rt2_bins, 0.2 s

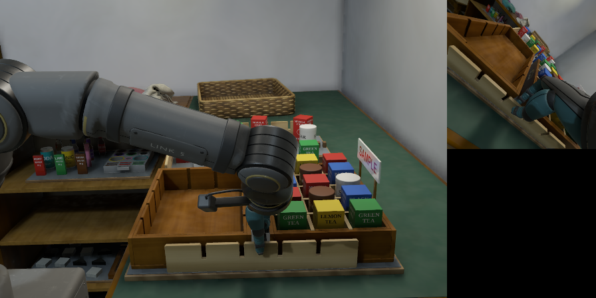R 504 51 58, 0 7 -100, 6 100 7, 0, tips 13 30 104, 14 46 105, 5 37 61. Base. Camera 478 -572 415, -3 95 -31, 100 2 -4

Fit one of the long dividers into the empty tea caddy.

0 128 128 142 128 128 128 255 128 128 128 128 128 128 128 128 128 128 128 128
